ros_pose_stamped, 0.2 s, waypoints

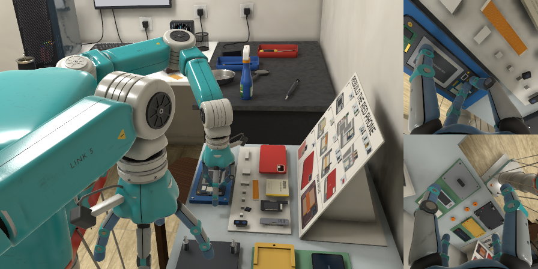R 315 -329 285, 0 0 -100, 0 100 0, 126, tips 0 -73 123, 72 0 123, 0 72 123, -72 0 123. L 400 219 27, 0 1 -100, 99 -13 0, 0, tips 0 6 122, 83 0 118, 0 -7 122, -83 0 118. Base. Camera 410 -782 687, -4 89 -45, 100 2 -5
right_pose: {position: {x: 0.3148, y: -0.3292, z: 0.2851}, orientation: {x: 0.001, y: -1.000, z: 0.000, w: 0.000}}
right_gripper: {position: 0.1261}
right_thumb: {thumb_x: 0.0000, thumb_y: -0.0726, thumb_z: 0.1232}
right_index: {index_x: 0.0724, index_y: 0.0000, index_z: 0.1233}
right_middle: {middle_x: 0.0000, middle_y: 0.0724, middle_z: 0.1233}
right_ring: {ring_x: -0.0724, ring_y: 0.0000, ring_z: 0.1233}
left_pose: {position: {x: 0.4004, y: 0.2193, z: 0.0265}, orientation: {x: -0.752, y: -0.659, z: -0.003, w: 0.001}}
left_gripper: {position: 0.0000}
left_thumb: {thumb_x: 0.0000, thumb_y: 0.0057, thumb_z: 0.1224}
left_index: {index_x: 0.0830, index_y: 0.0000, index_z: 0.1183}
left_middle: {middle_x: 0.0000, middle_y: -0.0069, middle_z: 0.1225}
left_ring: {ring_x: -0.0834, ring_y: 0.0000, ring_z: 0.1177}
base: {forward: 0.0000, left: 0.0000, turn_left: 0.000}

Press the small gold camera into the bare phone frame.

right_pose: {position: {x: 0.3155, y: -0.3290, z: 0.2854}, orientation: {x: 0.001, y: -1.000, z: 0.000, w: 0.000}}
left_pose: {position: {x: 0.4000, y: 0.2193, z: 0.0272}, orientation: {x: -0.752, y: -0.659, z: -0.001, w: 0.002}}
left_gripper: {position: 0.0009}
left_thumb: {thumb_x: 0.0000, thumb_y: 0.0097, thumb_z: 0.1224}
left_index: {index_x: 0.0921, index_y: 0.0000, index_z: 0.1123}
left_middle: {middle_x: 0.0000, middle_y: -0.0089, middle_z: 0.1225}
left_ring: {ring_x: -0.0914, ring_y: 0.0000, ring_z: 0.1127}
